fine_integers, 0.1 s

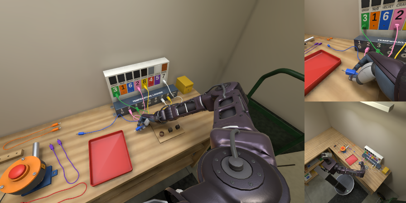R 460 -205 40, -2 70 -72, 100 0 -3, 2, tips 12 27 105, 13 48 106, 6 37 53, -8 34 49, -18 34 44. Base. Head -37 46. Camera 115 -24 637, 55 -43 -71, -60 -80 1
46002,-20528,3998,-17715,-17479,-6907,225,1184,2749,10510,1327,4778,10595,555,3690,5326,-800,3416,4858,-1786,3355,4376,0,0,0,-6441,8028

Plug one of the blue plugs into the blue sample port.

47894,-21130,6196,-19690,-15251,-6779,0,1366,4204,10057,1573,3438,10099,553,3726,5279,-799,3452,4725,-1768,3395,4319,-7,0,-2,-6437,8028
